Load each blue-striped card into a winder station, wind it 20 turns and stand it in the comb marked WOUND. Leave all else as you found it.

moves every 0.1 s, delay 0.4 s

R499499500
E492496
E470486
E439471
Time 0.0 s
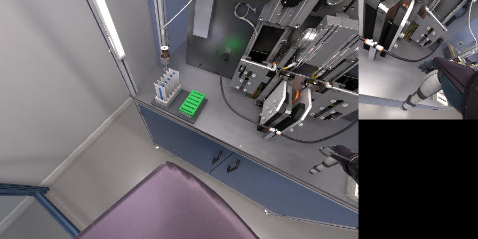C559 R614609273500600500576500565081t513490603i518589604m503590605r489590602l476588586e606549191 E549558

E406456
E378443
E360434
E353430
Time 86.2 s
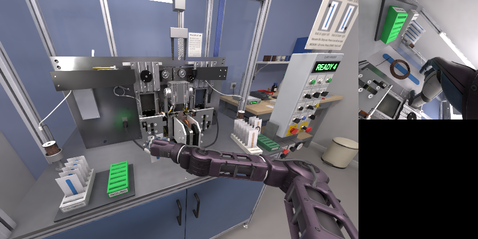C526 R476574350465500594406500465031t512510594i513569594m505537553r492536547l481535543e576575306 E480526

B498540501
B498533500
B498527500
B499520500
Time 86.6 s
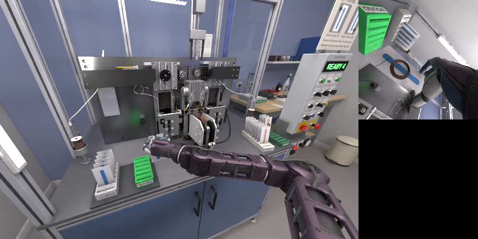C526 R476575350465500594406500465031t512510594i513569594m505537553r492536547l481535543e577575306 E480526

B500513500
B500507500
hold
hold
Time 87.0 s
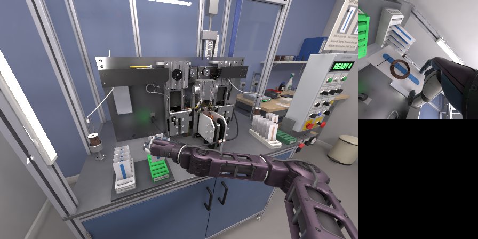C526 R476574351465500594406500465031t512510594i513569594m505537553r492536547l481535543e578576307 E480526

hold
hold
hold
hold
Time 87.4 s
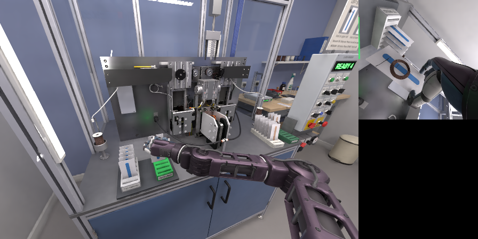C526 R476575350465500594406500465031t512510594i513569594m505537553r492536547l481535543e579575307 E480526

hold
R498504510
R496510523501501501500
R493516537502501502500
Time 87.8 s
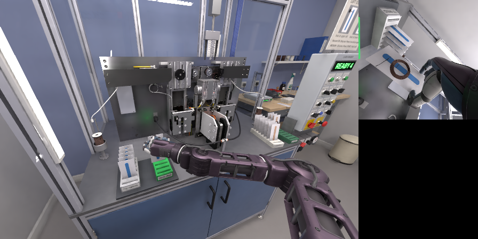C526 R476575350465500594406500465031t512510594i513569594m505537553r492536547l481535543e579575307 E480526

R492520546502501502500
R492520547502501501500
R492518542502501501500
R492515532
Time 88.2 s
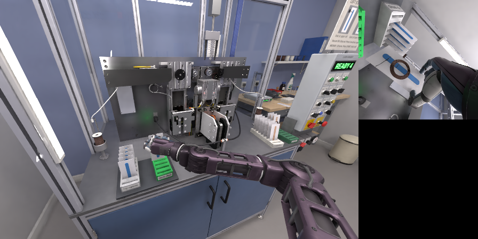C526 R475578359465499594406499465031t512510594i513569594m505537553r492536547l481535543e575579308 E480526

R493512523
R495506512
hold
hold
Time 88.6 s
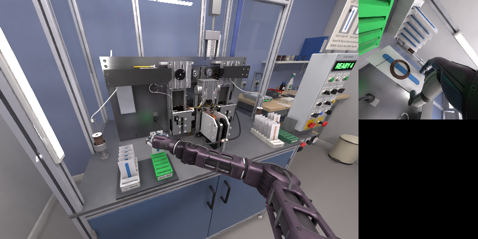C526 R472585376466496594406498466031t512510594i513569594m505537553r492536547l481535543e567586311 E480526

hold
hold
hold
hold
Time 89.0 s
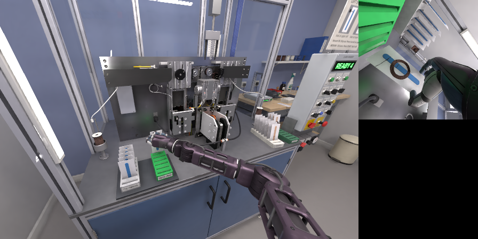C526 R471587379466496594406498466031t512510594i513569594m505537553r492536547l481535543e564588312 E480526

R499502499
R499504499
R499507499500501500500
R499509499
R499511498
R500511498
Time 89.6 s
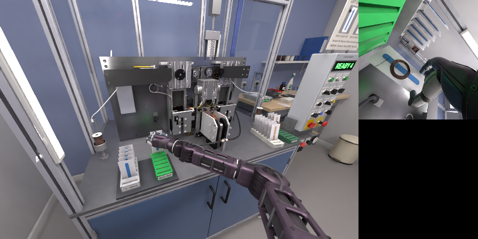C526 R471588379466496594406498466031t512510594i513569594m505537553r492536547l481535543e564588311 E480526

R500513499
R499517499
R499515499
R499511499
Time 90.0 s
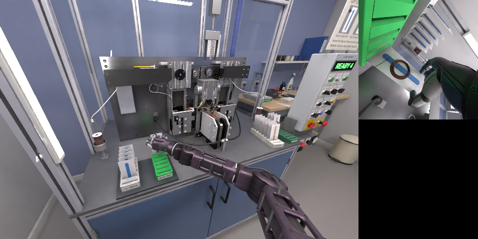C526 R471592379467496594406498467031t512510594i513569594m505537553r492536547l481535543e563592310 E480526

hold
hold
hold
Rt501503499
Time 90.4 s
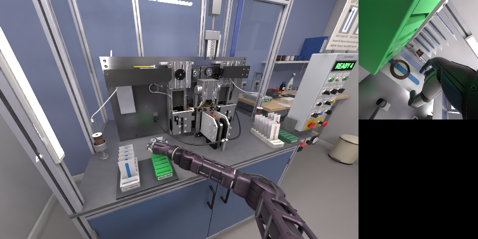C526 R471598379467496594406498467031t512510594i513569594m505537553r492536547l481535543e562597308 E480526

Rt501501500i500499501m500500502r500500501l501500501
Rt500497502i499503503m500499506r500499503l501498503
Rt500495503i499506504m500500507r500499505l500499504
Rt500494502i500507503m500500505r500499504l500499503
Rt499495501m500500505
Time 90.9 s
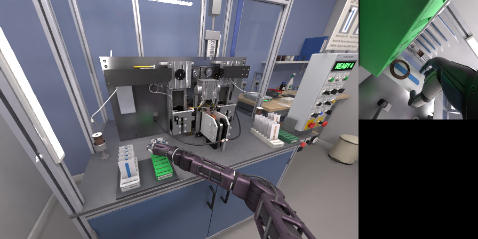C526 R471599379467496594406498467031t513509594i513569594m505537553r492536547l481535543e562598308 E480526

R500500498t499496501i500501500r500500502l500500501
R502500493t499496501m500500502l500500501
R504499487r500500502l500500501
R505499484l500500501
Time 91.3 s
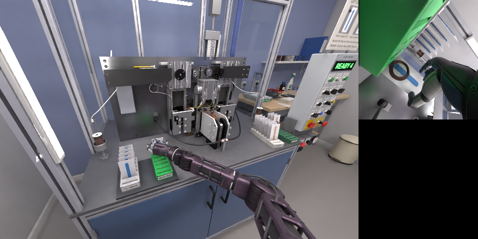C526 R471598379467496594406498467038t513505597i513575598m505537560r492534552l482533547e562598308 E480526

R504499484t500501500l500500501
R502500490t500502499r500500501
R500499495l501500501
hold
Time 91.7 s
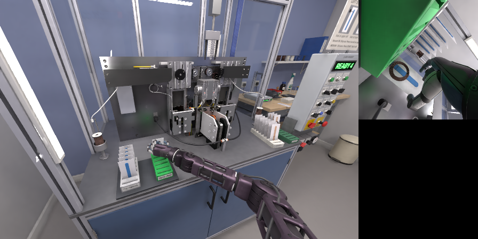C526 R472598376467496594406498467042t512501598i513575598m505537563r492534554l482533548e565598307 E480526

hold
R503500488499499499500t500503497i500497497
R507499475t501508500i501492499m500500499
R512498460498499498500t500502498i500498497m499500500
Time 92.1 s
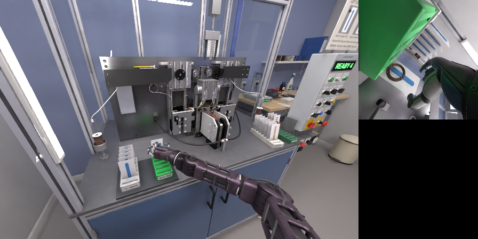C526 R473598373467496594406498467040t513503597i513575598m505537563r492534555l482533549e566599306 E480526

R513498452497499498500t500507500i500493499m500500499
R509499450496498498500t501515498i502486497m500500497r500500498l500500498
R501499452496498498500t500498499i500503500m500500501r500499500l500500501
R481500461m500500501
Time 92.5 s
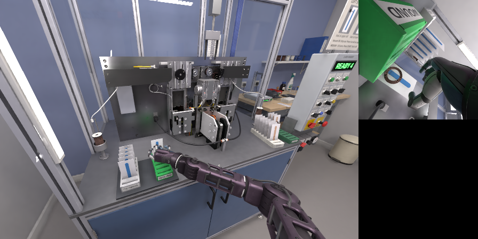C526 R476598365466498594406499466032t513508596i513570596m505537562r492534555l482533549e572597303 E480526

R462501470l500500501
R450502477e457515519
R447502479t500498500e451515518
R450506483498500499500e452515513
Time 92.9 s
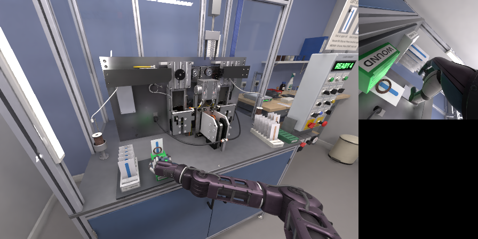C526 R475598347465504593406500465029t513511594i513569595m505537562r492534555l482533550e577596301 E480526

R458510488497500498500e458513508
R470510498
R482508507498500499500
R492504508
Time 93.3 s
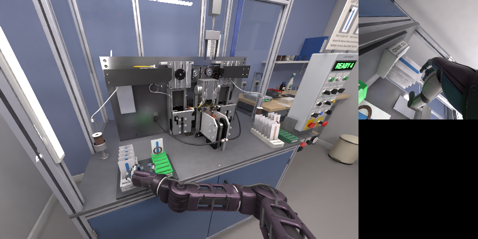C526 R456600338465505593406500465035t513506594i513572595m505537562r492533555l482533550e559602307 E480526

hold
hold
hold
R500500499
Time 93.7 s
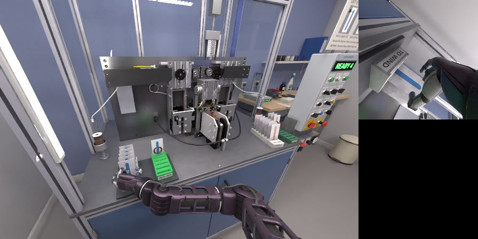C526 R448603340465508593406500465036t513506594i513572595m505537562r492533555l482533550e550604308 E480526

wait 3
R498500503500499500500
R497500507
R496500508
R496499506500500501500
R497499505
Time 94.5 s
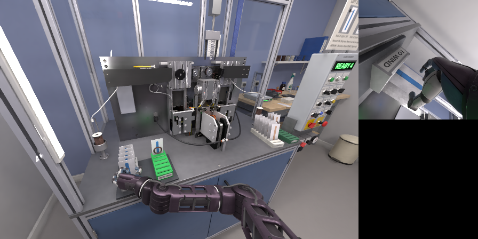C526 R448603340465508593406500465036t513506594i513572595m505537562r492533555l482533550e550604309 E480526

R497499504
R497500504
R497500504
R498500503
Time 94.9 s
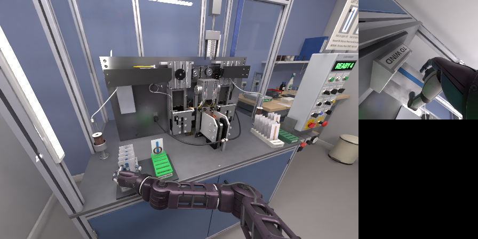C526 R446603343464508593407499464036t513506594i513572595m505537562r492533555l482533550e550604309 E480526

hold
hold
hold
Ri500499500
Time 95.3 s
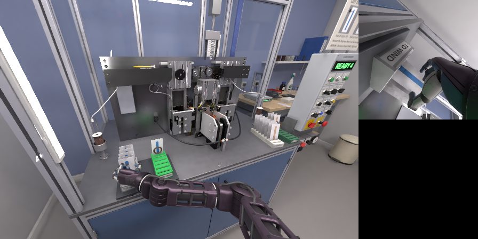C526 R446603345464508593407499464036t513506594i513573595m505537562r492533555l482533550e549603309 E480526

hold
R499500500t500501500i500498500
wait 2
Rt500502500i500497500
Rt500505500i500494499m500500499r500501499l500500499
Rt500507500i501492499m500500497r500500497l500500498
R499500499501500500500
R500500498502500500500t500505500i501495500m500500497r500500498l501500498
R500499498503500501500m500500497r500500498l501500498
R500499498504500501500r500500498
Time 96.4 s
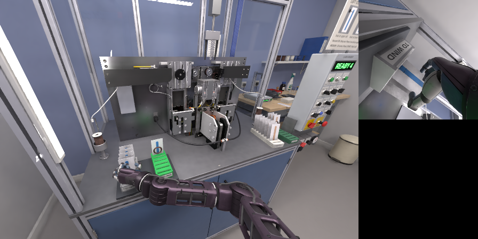C526 R445603345464508593407499464035t513507594i512571594m505537561r492534554l482533549e549603309 E480526

R500498497504500501500t500504499i500496499m500500497r500500498l500500498
R501496497503500501500
R500488498t500504500m500500498r500501498l500500498
R500478499t500504499i500496498m500500498
